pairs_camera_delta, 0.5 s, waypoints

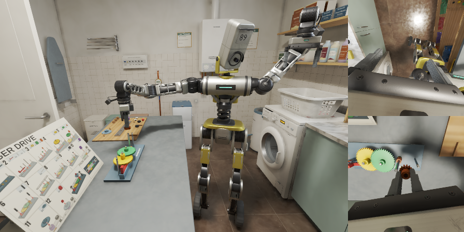R -259 46 928, 4 95 32, -23 -30 92, 21. L 598 -243 801, 3 95 31, -95 -7 30, 110. Base. Camera 507, -3 -95 -32

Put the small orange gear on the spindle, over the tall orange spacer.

R: position x=+8 y=+13 z=-26 rotation rx=-0.2 ry=-0.1 rz=+0.1 grip=-21 | L: position x=+0 y=+0 z=+0 | base forward=+0 left=+0 turn_left=+0.0
